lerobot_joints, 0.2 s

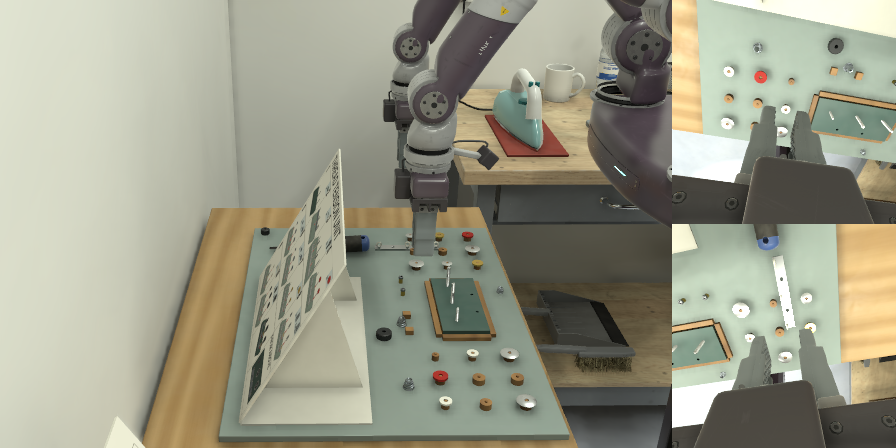R joints 5 29 28 92 0 31 -6, 459 -225 212, 0 0 -100, 1 -100 0, 28. L joints -2 33 15 99 -1 33 3, 468 176 234, 1 1 -100, 0 -100 -1, 17. Torso joints 848. Base. Camera 604 1219 781, -1 -90 -44, -100 1 0
{"right_j1.pos": 5.2, "right_j2.pos": 28.8, "right_j3.pos": 27.6, "right_j4.pos": 92.3, "right_j5.pos": 0.0, "right_j6.pos": 31.1, "right_j7.pos": -5.6, "right_grip.pos": 30, "left_j1.pos": -1.9, "left_j2.pos": 32.9, "left_j3.pos": 14.7, "left_j4.pos": 99.2, "left_j5.pos": -0.6, "left_j6.pos": 32.7, "left_j7.pos": 2.6, "left_grip.pos": 18, "t1.pos": 847.9, "forward.pos": 0.0, "left.pos": 0.0, "turn_left.pos": 0.0}

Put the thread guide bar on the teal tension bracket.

{"right_j1.pos": 5.2, "right_j2.pos": 28.8, "right_j3.pos": 27.6, "right_j4.pos": 92.3, "right_j5.pos": 0.0, "right_j6.pos": 31.1, "right_j7.pos": -5.6, "right_grip.pos": 30, "left_j1.pos": -1.9, "left_j2.pos": 33.0, "left_j3.pos": 14.6, "left_j4.pos": 99.1, "left_j5.pos": -0.6, "left_j6.pos": 32.9, "left_j7.pos": 2.5, "left_grip.pos": 18, "t1.pos": 847.9, "forward.pos": 0.0, "left.pos": -0.1, "turn_left.pos": 0.0}
